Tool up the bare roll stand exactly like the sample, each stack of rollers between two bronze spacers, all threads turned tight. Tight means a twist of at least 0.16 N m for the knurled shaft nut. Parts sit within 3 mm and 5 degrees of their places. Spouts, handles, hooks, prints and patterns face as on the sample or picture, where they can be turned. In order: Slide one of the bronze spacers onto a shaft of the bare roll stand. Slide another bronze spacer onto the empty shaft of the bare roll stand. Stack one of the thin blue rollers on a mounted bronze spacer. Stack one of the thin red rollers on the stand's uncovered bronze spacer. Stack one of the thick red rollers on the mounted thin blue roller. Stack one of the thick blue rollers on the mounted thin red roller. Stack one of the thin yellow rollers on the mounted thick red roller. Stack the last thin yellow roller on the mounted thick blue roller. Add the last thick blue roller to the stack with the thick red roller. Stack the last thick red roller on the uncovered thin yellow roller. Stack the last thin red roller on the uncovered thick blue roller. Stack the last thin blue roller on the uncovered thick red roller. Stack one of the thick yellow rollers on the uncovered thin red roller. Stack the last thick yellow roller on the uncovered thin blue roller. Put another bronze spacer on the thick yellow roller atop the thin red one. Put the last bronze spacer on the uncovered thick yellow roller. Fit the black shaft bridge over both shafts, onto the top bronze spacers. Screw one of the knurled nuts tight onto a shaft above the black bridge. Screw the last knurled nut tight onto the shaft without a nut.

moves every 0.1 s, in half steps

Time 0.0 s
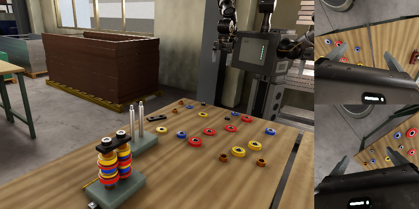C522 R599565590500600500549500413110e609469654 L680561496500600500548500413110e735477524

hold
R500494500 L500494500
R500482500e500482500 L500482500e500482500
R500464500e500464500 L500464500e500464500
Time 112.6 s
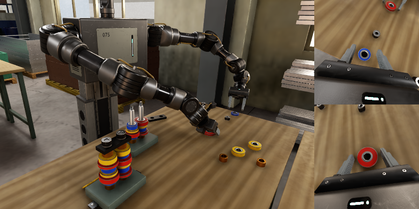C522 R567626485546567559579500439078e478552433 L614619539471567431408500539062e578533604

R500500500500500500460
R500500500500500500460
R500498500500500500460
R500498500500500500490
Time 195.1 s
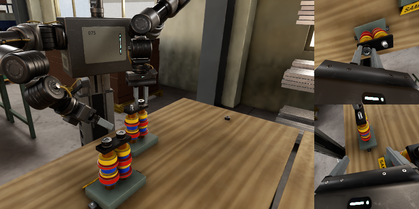C522 R454584418546567558578500438110e364521405 L486583459500600499404500473026e520478499

L501500502501632497500
L503500501501632497500e473476501
L503500501501632497500
L503500501499634498500e487490501
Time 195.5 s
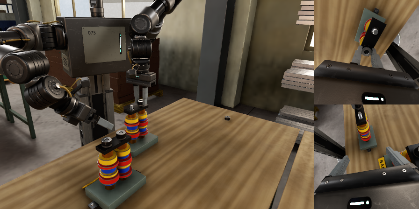C522 R454584418546567558578500438110e364520405 L486583459500600499418500557026e516474500

L503500501501634497500
L503500501501634497500e497500499
L503500501499634498500
L503500501500632500500e504504500
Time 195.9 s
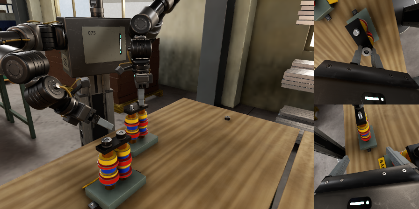C522 R454584418546567558578500438110e364521405 L486583459500600500492500600026e515473500

L503500501499632498500
L503500501499632498500
L503500501499624498510
L503500501499584498500
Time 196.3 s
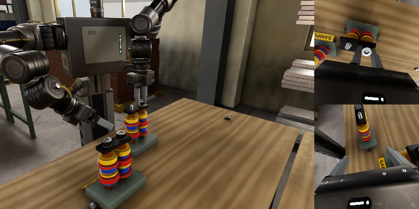C522 R454584418546567558578500438110e364521405 L486583459500600500571500570026e513472500

hold
L500500500
L500500500500500500500
hold
hold
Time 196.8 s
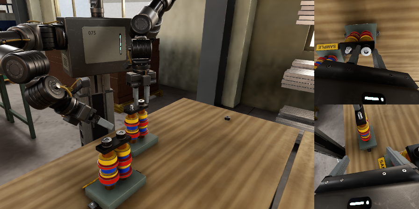C522 R454584418546567558578500438110e364521405 L486583459500600500582500557036e512471500

L498500501500452500500
L500500500500402500500
L500500500500370500500
L500500500500366500500
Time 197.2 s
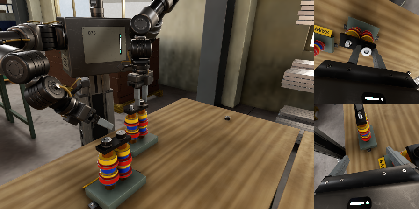C522 R454584418546567558578500438110e364521405 L486583459500600500543500590036e515474500

L500500500498368501500
L500500500498368501500
L501500502498368501500e521520497
L501500502500368500500
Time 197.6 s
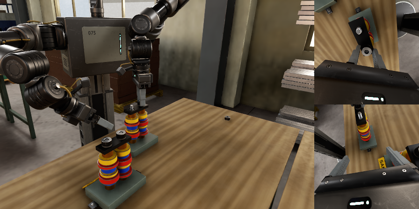C522 R454584418546567558578500438110e364521405 L486583459500600499457501590036e520479499

L500500500500368500500
L499500498500368500500
L500500500500366500500e517522497
L500500500500366500500
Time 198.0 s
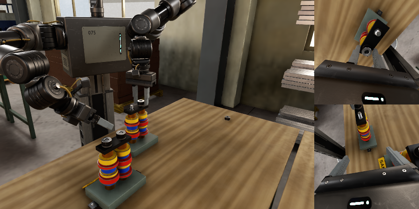C522 R454584418546567558578500438110e364521405 L486583459500600500403500525036e524483498

L501500502498366501500
L500500500498368501500
L500500500500368500500e512520498
L498500501500366500500
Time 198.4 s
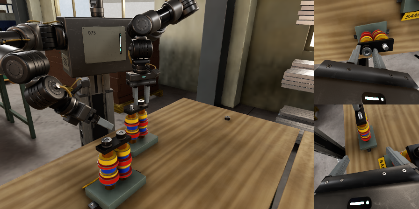C522 R454584418546567558578500438110e364521405 L486583459500600499420500441036e527488498

L498500501500366500500
L500500500500368500500
L500500500500368500500e506510499
L501500502500366500500e498496501
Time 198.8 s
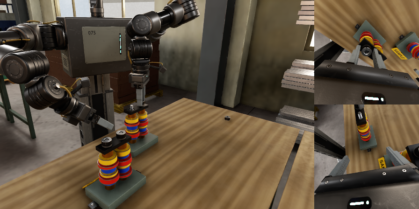C522 R454584418546567558578500438110e364521405 L486583459500600500495500400036e529492497

L501500502500366500500
L500498500498366501500e501498502
L500500500498368501500e501496502
L500500500500368500500
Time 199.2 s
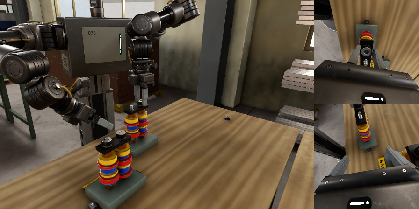C522 R454584418546567558578500438110e364521405 L486583459500600499574499433036e529491497

L500500500501368502500e506512499
L500500500500374500464e500498500
L501500502500416500500
hold
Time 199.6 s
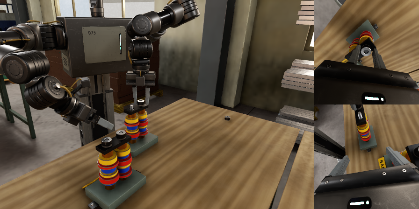C522 R454584418546567558578500438110e364520405 L486583459501600500600499505032e528492497

L498500501500492500500
hold
hold
hold
